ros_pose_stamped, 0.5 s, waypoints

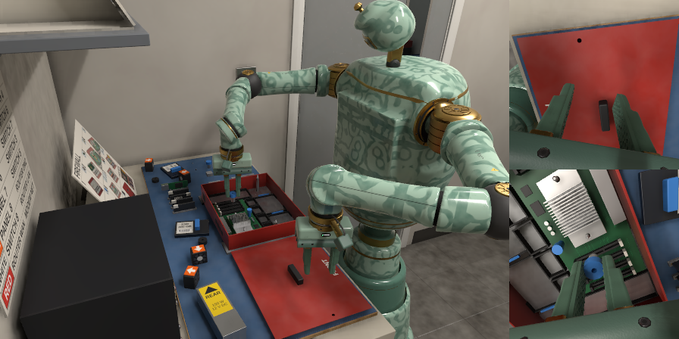R 492 -94 109, 0 -1 -100, 97 -23 0, 20. L 423 307 128, 0 0 -100, 94 -33 0, 44. Base. Camera 788 855 703, -32 -83 -46, -93 36 1
right_pose: {position: {x: 0.4920, y: -0.0941, z: 0.1089}, orientation: {x: 0.784, y: 0.621, z: -0.003, w: 0.001}}
right_gripper: {position: 0.0195}
left_pose: {position: {x: 0.4231, y: 0.3070, z: 0.1284}, orientation: {x: 0.815, y: 0.580, z: -0.002, w: 0.000}}
left_gripper: {position: 0.0436}
base: {forward: 0.0000, left: 0.0000, turn_left: 0.000}

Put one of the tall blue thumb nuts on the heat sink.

right_pose: {position: {x: 0.4904, y: -0.0781, z: 0.0847}, orientation: {x: 0.760, y: 0.650, z: -0.001, w: -0.001}}
right_gripper: {position: 0.0000}
left_pose: {position: {x: 0.4230, y: 0.3065, z: 0.1285}, orientation: {x: 0.815, y: 0.580, z: -0.002, w: 0.000}}
base: {forward: 0.0000, left: -0.0001, turn_left: 0.000}
